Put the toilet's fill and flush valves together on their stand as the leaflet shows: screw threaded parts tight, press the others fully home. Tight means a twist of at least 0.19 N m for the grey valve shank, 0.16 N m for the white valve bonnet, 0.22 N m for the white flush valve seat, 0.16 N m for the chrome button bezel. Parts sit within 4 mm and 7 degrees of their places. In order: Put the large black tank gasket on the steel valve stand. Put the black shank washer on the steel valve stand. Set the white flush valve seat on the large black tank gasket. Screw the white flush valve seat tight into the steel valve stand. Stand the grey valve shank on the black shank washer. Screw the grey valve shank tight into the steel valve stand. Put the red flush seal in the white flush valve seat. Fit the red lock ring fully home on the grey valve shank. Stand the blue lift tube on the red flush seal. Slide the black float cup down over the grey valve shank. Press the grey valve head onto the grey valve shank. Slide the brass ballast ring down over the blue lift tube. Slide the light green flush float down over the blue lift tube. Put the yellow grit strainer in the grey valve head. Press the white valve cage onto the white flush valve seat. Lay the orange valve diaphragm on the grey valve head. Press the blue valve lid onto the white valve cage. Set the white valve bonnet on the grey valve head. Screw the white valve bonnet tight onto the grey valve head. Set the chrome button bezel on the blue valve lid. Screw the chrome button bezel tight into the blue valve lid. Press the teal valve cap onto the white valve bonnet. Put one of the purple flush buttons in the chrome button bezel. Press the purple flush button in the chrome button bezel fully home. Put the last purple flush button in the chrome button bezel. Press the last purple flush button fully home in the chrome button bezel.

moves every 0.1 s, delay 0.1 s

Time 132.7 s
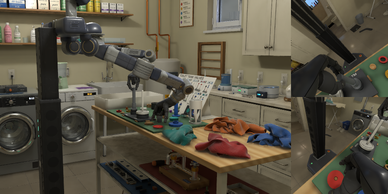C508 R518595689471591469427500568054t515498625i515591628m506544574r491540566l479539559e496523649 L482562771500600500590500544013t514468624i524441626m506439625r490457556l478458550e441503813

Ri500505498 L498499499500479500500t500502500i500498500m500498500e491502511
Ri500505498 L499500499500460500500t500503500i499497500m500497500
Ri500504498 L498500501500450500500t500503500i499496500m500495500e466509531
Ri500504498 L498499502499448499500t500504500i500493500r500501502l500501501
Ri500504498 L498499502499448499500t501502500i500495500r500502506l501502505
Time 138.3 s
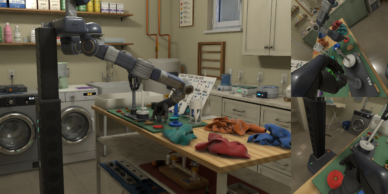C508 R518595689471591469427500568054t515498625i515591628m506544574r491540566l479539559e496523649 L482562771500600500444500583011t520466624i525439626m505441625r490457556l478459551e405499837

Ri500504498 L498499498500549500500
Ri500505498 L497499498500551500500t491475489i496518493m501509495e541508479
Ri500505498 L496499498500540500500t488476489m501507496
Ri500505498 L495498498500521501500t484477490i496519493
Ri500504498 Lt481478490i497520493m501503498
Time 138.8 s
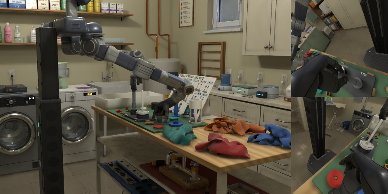C508 R519595689471591469427500568054t515498625i515591628m506544574r491540566l479539559e496523649 L483562771500600499518501598006t528462623i523437626m505447623r489457556l478459551e420508830

Ri500504498
Ri500504498 L495498499501501500500
Ri500504498 L495498499
Ri500504498
Ri500504498
Ri500504498
Ri500505498
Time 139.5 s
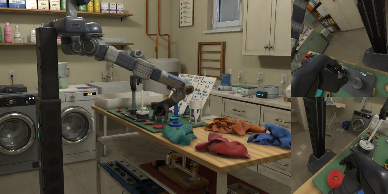C508 R518595689471591469427500568054t515498625i515591628m506544574r491540566l479539559e496523649 L482562771500600499520501598006t528462623i523437626m505447623r489457556l478459551e422508829

Ri500505498 Lt485479491i497518493m501502498
Ri500505498 Lt484482493i498514496m501503497
Ri500504498 Lt485497500i499496502m500510486r500500501
Ri500504498 Lt487524504i498475502m501514469r500500503l500501501
Ri500504498 Lt487539503i495465500m500511457r500501504l501502505
Ri500504498 Lt493541498i494466496m499507460r500502507l501501504
Ri500504498 Lt498529496i494479495m501499482r500501504l501501506
Ri500504498 Lt499515496i496490497m501500495
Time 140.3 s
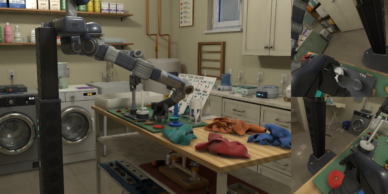C508 R518595688471591469427500568054t515498625i515591628m506544574r491540566l479539559e496523649 L481562770500600499521501598059t516502626i518401626m505457579r490459562l479460555e422508829

Ri500504498 Lm501499497r500500502l500501504
Ri500505498 Ll500500502
Ri500505498 Lm500499498r500500502
Ri500505498 L498499500r500501501
Ri500504498 Lr500501501
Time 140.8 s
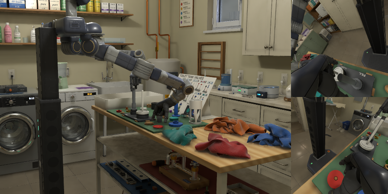C508 R518595689471591469427500568054t515498625i516591628m506544574r491540566l479539559e496523649 L482562771500600500521500598072t515512623i515394624m506456574r490459565l478461560e422508829

Ri500504498
Ri500504498
Ri500504498
Ri500504498
Ri500504498
Ri500504498
Ri500505498
Ri500505498
Ri500505498
Ri500504498
Ri500504498
Ri500504498
Ri500504498
Ri500504498
Ri500504498
Ri500504498
Ri500505498
Ri500505498
Ri500505498
Ri500504498
Ri500504498
Ri500504498
Ri500504498
Ri500504498
Ri500504498
Ri500504498
Ri500505498
Ri500505498
Ri500505498
Ri500504498
Ri500504498
Ri500504498
Ri500504498
Ri500504498
Ri500504498
Ri500504498
Ri500505498
Ri500505498
Ri500505498
Ri500504498
Ri500504498
Ri500504498
Ri500504498
Ri500504498
Ri500504498
Ri500504498
Ri500505498
Ri500505498
Ri500505498
Ri500504498
Ri499504498
Ri499504498
Ri500504498
Ri500505498
Ri500505498
Ri500505498
Ri500504498
Ri500504498
R498504500t500504500i500504498 L499499500t500488502i500506502
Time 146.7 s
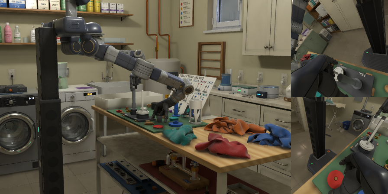C508 R518595689471591469427500568054t515498625i515591628m506544574r491540566l479539559e496523649 L482562771500600500521500598072t515512623i515395624m506457574r490460566l478461560e422507829

R498516500i500499498 L499497500t500482502i500511502
R498523500 L498492500t500484501i500511501
R498518500t500503500i500499498 L498482500t500489500i500511500e502488501
R498510500t500503500 L499479500t500489500i500510500
R498504500t500503500i500498500 L498487500t500486500i500511500
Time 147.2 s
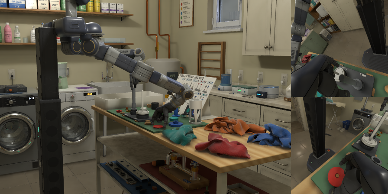C508 R518603689471591469427500568049t515502625i515589626m506544574r491540566l479539559e496527653 L482558771500600500521500598047t515494625i515408626m506457574r490460566l478461560e422505829

Rt500501500i500498500 Lt500486500i500511500
Rt500506500i500493500m500500498r500500499l500500499 Lt500490500i500510500
Rt500511500i500489500m500500497r500500497l500500497 Lt500497500i500512500
Rt500513500i500488500m500500497l501500497 Lt500499500i500505500
Rt499498500i500504500m500500502r500500502l500500501 Lt500498500i500506500
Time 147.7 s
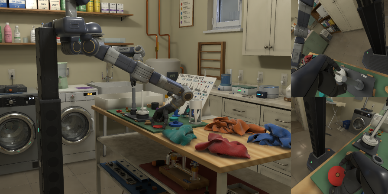C508 R518604689471591469427500568040t516508625i515583626m506544572r491540564l479539558e496527653 L481555771500600500521500598023t515478625i515425626m506457574r490460566l478461560e422503829

Ri500507499r500500502l500500502 Lt500494499i500507499
Rt499495499i500508499 Lt501485496i502516496m500500497r500499498l501500498
Rt499495499i500503499r499500501l500500501 Lt500499500i500501500m500499500r500500501l501500500
Rt500503499i500494500 Lm500500501r500500501
Rt500506500 Ll500500501
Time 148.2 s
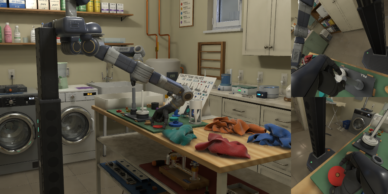C508 R518604689471591469427500568045t515506624i515588625m506544574r490540565l479539559e496527653 L481555771500600500521500598006t516468623i516438624m506457572r490459565l479461559e422503829

Ri500493500
Rt500506500i500494500 Lt500502500
Rt500501500i500498500 Lt500501500
Rt500506500i500495500m500500499r500500499l501500499
Rt501510500i501490500m500500497r500500497l501500497
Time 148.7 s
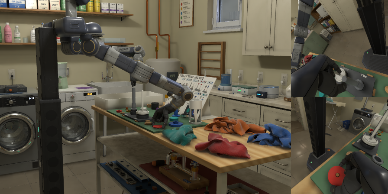C508 R518604689471591469427500568037t515510624i515581625m506544574r490540566l478539559e496527653 L481555771500600500521500598017t515476624i515431626m506457574r490460566l479461560e422503829

Rt501512499i501489499
Rt501513499i501488499m500500497r500500497
Rt501513499m500500497r500500497l501500498
Rt500513499m500500497l501500498
Rm500500497r500500497l500500498
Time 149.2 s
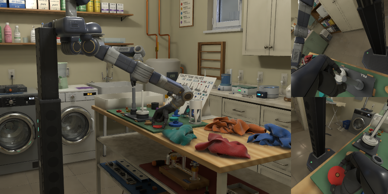C508 R518604689471591469427500568036t515511624i515580625m506544570r490540562l479539556e496527653 L481555771500600500521500598017t515476624i515431626m506457574r490460566l479461560e422503829

Rm500500497r500501497l500500498
R499495501 L497500503500498500500t500504500i500495500
R501480504500502500500m500500497r500501497l500501498 L489500513501493503500t500513500i500487500
R503464508500504500500e505484492 L480502523501487506500
R504455516500507500500t501513499m500500497r500501498l500501498e506480493 L475509530500480508500e465503516
R502452524500510500500e506482495 L473517533500475510500e460506516
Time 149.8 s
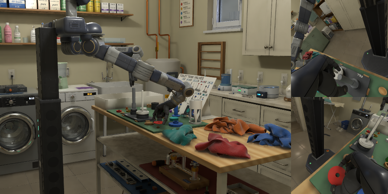C508 R519596690470591470429500570036t514511624i515580625m506544565r490541557l478540552e497524650 L477556776495600501511500599032t515485625i515421626m506457574r490460566l479461560e416504833

R497454530500513500500e504486495 L474523533499472511500e460510513
R493457533500515500500m500501499r500502499l500501499e502489494 L477525531497471511500e460512509
R489461535500516500500e500491494 L479526528496470511500e462512507
R485464537500516501500e499494494 L479528527495470511500
R481467539501517501500e500494495 L480531526494471510500
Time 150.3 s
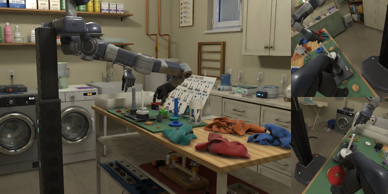C508 R517572707465591477448501585036t514511624i515580625m506545563r490543556l478541551e498516646 L464568793477597489459501591037t515489624i515418626m506457574r490460566l479461560e394509839

R478471540501517500500e500495496 L481535525493472509500
R476474541500516500500e501496499 L484540521493474508500
R474478542500515500500e502496502 L487542516494478506500
R472483542501514500500e504497507 L492538509496485504500
R473490540501512500500e504498509 L497529503498492502500
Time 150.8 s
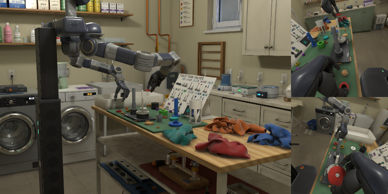C508 R505557730459591489475501597036t515511624i515580625m506545563r490543556l478542551e498513644 L455588804473589464420500560037t515489624i515418626m506457574r490460566l479461560e376520836

R479503529500508500500 L499515500
R486513517500504500500
R493511507501502500500
hold
hold
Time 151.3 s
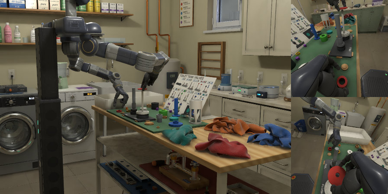C508 R496558744458591494487500599036t515511624i515580625m506545563r490543556l478542551e499514648 L454596805474588460416500555037t515489624i515418626m506457574r490460566l479461560e375525834

hold
hold
hold
R500500498 L500500498
hold
R500500498 L500499498
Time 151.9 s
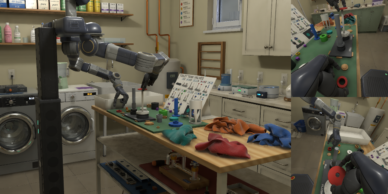C508 R496558744458591495488500599036t515511624i515580625m506545563r490543556l478542551e499514648 L455596805474588461416500555037t515489624i515418626m506457574r490460566l479461560e375525834

hold
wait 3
R499501500
R499503500
R499504500
R499505499
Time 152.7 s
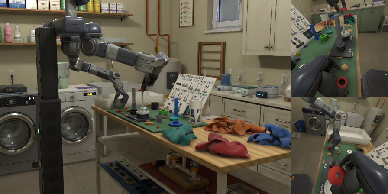C508 R496559744458591495488500599036t515511624i515580625m506545563r490543556l478542551e499515648 L455595805474588461416500555037t515489624i515418626m506457574r490460566l479461560e375525834

R499505499
hold
hold
R499502499
R499517499
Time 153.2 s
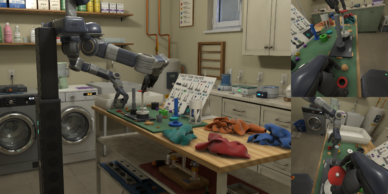C508 R496561744458591495488500599036t515511624i515580625m506545563r490543556l478542551e498516648 L455595805474588461416500555037t515489624i515418626m506457574r490460566l479461560e375525834

R499533499e496514503
R499540499e495517505
R499540499e494519506
R499540499e494520507
R499538499e494518507
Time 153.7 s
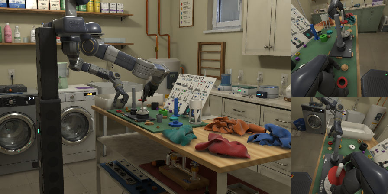C508 R496578744458591495488500599036t515511624i515580625m506545563r490543556l478542551e496524649 L455595805474588461416500555037t515489624i515418626m506457574r490460566l479461560e376525834

R499529499
R500518499
R500508499
hold
hold
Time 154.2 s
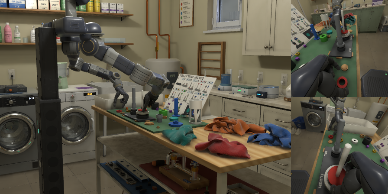C508 R496591744458591495488500599036t515511624i515580625m506545563r490543556l478542551e494530652 L455595805474588461416500555037t515489624i515418626m506457574r490460566l479461560e375525834

Rt501506500i501494500 L500512500t500494500i500505500
Rt500499500i500499500 L500523500
R499499499t500498500i500501500 L500522499t500496500i500503500
R499496499t500497500i500503500 L500513499t501488498i501511498m500500498r500500498l500500498
R499486499t500497500i500504500 L499505499t500497499i500505499m500500499r500500499l500500499
